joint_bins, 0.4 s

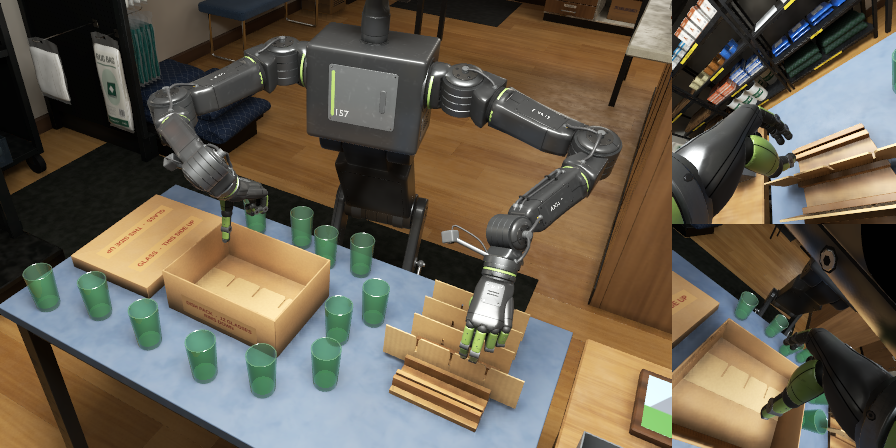R joints 83 30 -80 78 -63 113 65, 448 -152 221, -3 3 -100, -98 17 3, 96, tips 15 -12 123, 24 106 124, 6 107 125, -10 40 66, -21 39 60. L joints 76 70 -87 100 55 -44 43, 566 362 153, 9 -1 -100, -100 2 -9, 20, tips 15 -29 124, 24 -64 125, 6 -64 125, -10 -40 66, -22 -39 59. Torso joints 468. Base. Camera 1361 344 981, -77 -24 -60, -33 95 3

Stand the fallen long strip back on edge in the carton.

129 126 127 127 127 129 131 255 128 130 129 128 126 128 128 127 128 128 128 128 128 128 128 128 128 128 128 128 128 128 54 128 128 128 128 128 128 128 128 128 128 128 128 128 128 128 128 128 128 128
